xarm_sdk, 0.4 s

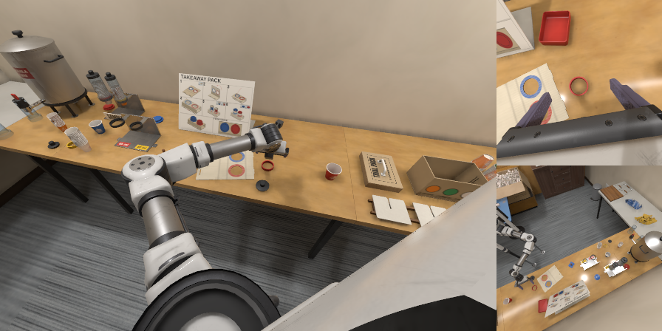R 727 -387 124, 42 -35 -84, -63 -78 1, 110. Base. Camera 241 -35 702, 60 -30 -74, -45 -89 0
arm.set_servo_cartesian([727.4, -387.1, 124.3, 179.2, -33.0, -38.8])
arm.set_gripper_position(850)
base.move(0.0, 0.0, 0.0)

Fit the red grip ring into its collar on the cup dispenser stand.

arm.set_servo_cartesian([739.6, -382.8, 80.8, 180.1, -36.2, -38.1])
